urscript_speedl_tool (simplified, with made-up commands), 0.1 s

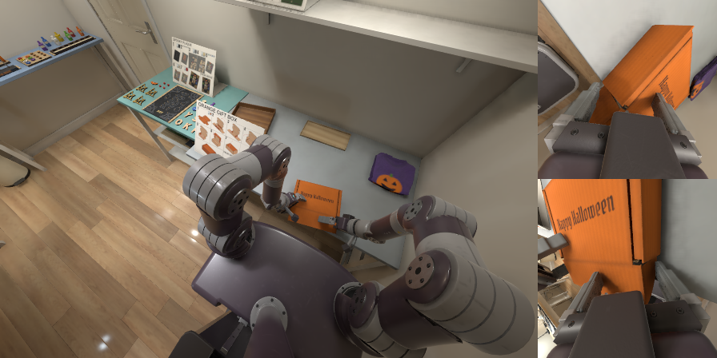R 275 804 248, -44 81 39, 84 52 -15, 94. L 125 803 335, 52 82 25, 74 -58 34, 94. Base. Camera 861, 0 86 51, 100 0 0

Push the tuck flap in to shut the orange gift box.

right: speedl(in_tool([0.002, -0.010, -0.031, -0.49, 0.02, -0.01]), a=5)
right: rq_move(0)
left: speedl(in_tool([0.000, 0.007, -0.019, 0.41, 0.03, 0.00]), a=5)
left: rq_move(1)
set_base([0.000, 0.000, 0.00])
